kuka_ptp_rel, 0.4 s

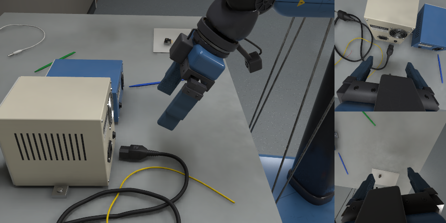R joints 26 18 96 0 -114 -26, 486 -414 212, 0 0 -100, 0 -100 0, 94. L joints -4 7 89 10 -68 -21, 585 143 127, 46 -20 -87, -40 -92 0, 94. Torso joints 830. Camera 793 568 449, -36 -73 -58, -91 42 3

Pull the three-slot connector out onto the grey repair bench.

END
